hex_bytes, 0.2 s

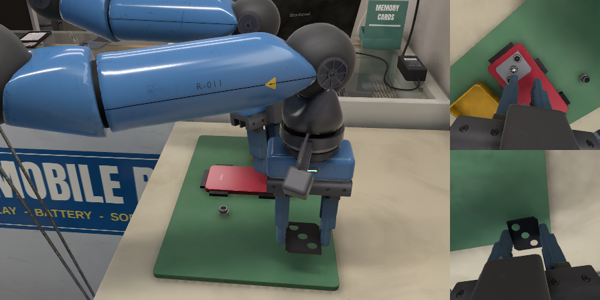R 91 376 438, 0 100 0, 99 0 -12, 44. L 64 387 621, 11 98 -15, -81 0 -59, 23. Base. Camera 438, -1 50 86, 100 2 0

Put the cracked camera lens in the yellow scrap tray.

800800800800800800A6187177680C7E26BB8E6C1D800800800
